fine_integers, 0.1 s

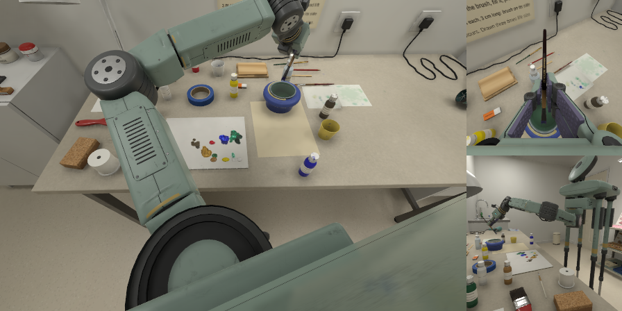R 739 -436 210, 44 -61 -66, -81 -58 0, 8. Base. Head -20 57. Camera 222 -24 535, 51 -19 -84, -34 -94 0
73880,-43582,21046,22790,-11709,10317,774,0,0,0,-3514,9978

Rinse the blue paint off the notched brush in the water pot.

73962,-44485,19021,22329,-11756,10566,0,-5,6,0,-3510,9971
